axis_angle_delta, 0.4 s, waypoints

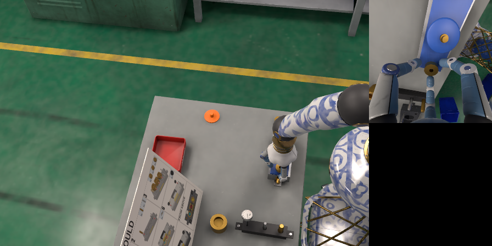R 381 48 72, -1 0 -100, -97 24 1, 43, tips 0 -30 146, 25 15 146, -26 15 146. Base. Camera 417 793 1558, 17 -50 -85, -98 -19 -9

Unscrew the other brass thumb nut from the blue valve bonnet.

position: 0.0 0.0 0.0; rotation: -0.69 -0.72 0.07 0.2; gripper: 3.4; thumb: 0.0 0.5 0.0; index: -0.4 -0.2 0.0; middle: 0.4 -0.2 0.0
